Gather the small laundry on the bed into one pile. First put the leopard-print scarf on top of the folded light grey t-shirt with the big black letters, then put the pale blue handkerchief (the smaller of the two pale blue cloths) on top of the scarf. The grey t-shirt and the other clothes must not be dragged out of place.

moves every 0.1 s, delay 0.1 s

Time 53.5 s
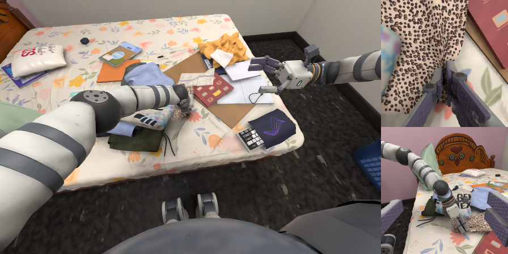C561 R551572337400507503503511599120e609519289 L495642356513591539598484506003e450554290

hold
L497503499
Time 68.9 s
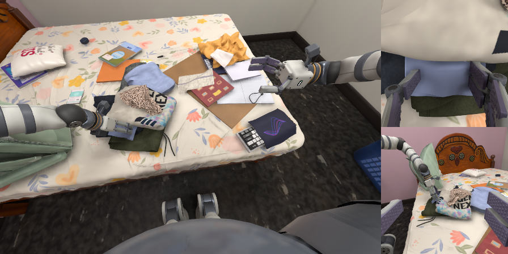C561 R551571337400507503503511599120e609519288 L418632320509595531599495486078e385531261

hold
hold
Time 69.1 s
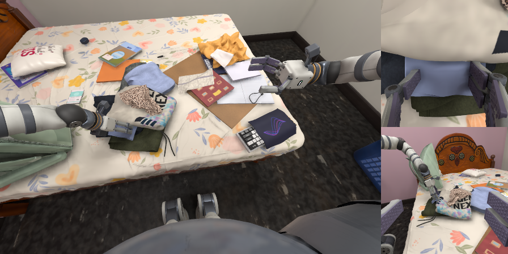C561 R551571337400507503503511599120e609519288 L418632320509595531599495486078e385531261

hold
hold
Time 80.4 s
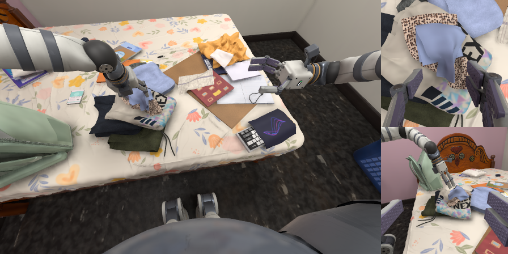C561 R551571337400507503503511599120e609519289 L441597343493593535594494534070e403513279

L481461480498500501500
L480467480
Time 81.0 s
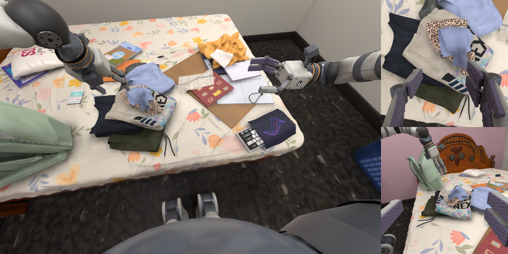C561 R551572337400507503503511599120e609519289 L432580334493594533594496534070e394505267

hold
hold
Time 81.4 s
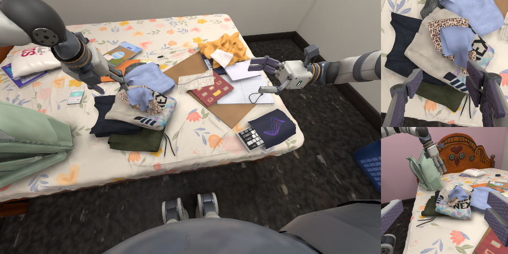C561 R551572337400507503503511599120e609519289 L432580334492594532594496534070e394505267

hold
hold
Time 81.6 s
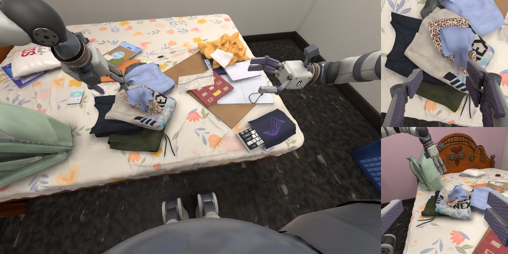C561 R551572337400507503503511599120e609519289 L432580334492594532594496534070e394505267

hold
hold
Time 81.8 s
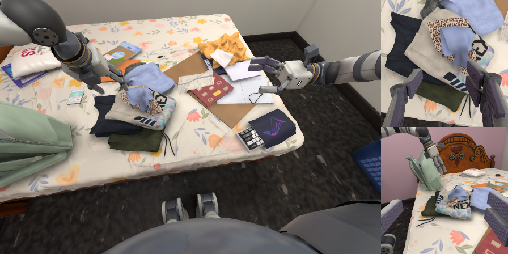C561 R551572337400507503503511599120e609519289 L432580334492594532594496534070e394505267

hold
hold
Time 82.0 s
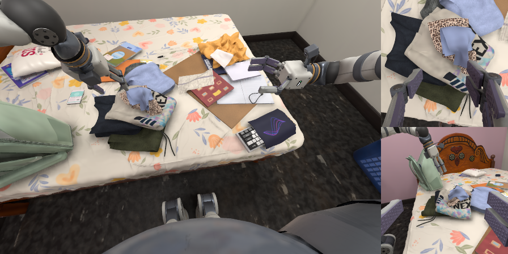C561 R551572337400507503503511599120e609519289 L432580334492594532594496534070e394505267

done
